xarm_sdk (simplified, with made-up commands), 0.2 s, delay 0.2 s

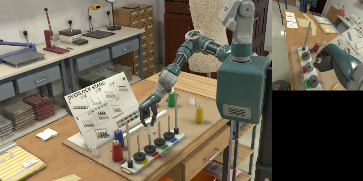R 430 59 184, -14 19 -97, 83 55 -1, 4, tips 15 34 124, 15 62 125, 7 45 63, -10 43 56, -22 42 51. Base. Camera -174 1250 941, 44 -80 -40, -89 -46 -6
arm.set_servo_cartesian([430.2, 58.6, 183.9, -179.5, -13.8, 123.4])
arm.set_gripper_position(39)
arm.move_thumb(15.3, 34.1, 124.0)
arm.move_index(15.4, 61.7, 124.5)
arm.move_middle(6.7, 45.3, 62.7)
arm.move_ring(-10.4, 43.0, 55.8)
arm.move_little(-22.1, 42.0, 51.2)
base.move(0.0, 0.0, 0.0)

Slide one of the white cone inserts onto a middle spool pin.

arm.set_servo_cartesian([428.7, 58.6, 116.8, -179.6, -13.8, 123.4])
arm.set_gripper_position(0)
arm.move_thumb(16.5, 46.3, 120.1)
arm.move_index(16.9, 50.1, 120.8)
arm.move_middle(6.7, 45.3, 62.6)
arm.move_ring(-10.2, 42.5, 55.8)
arm.move_little(-21.5, 41.6, 51.2)
